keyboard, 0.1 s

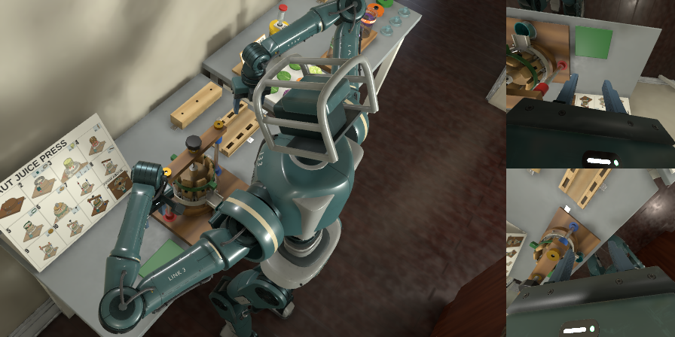R 99 1064 954, -1 100 0, 96 1 28, 63. L -147 1110 583, -1 100 1, -69 0 -73, 46. Base. Camera 1395, 9 82 56, 99 -11 0

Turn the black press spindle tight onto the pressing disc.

R> d19 f6 w16
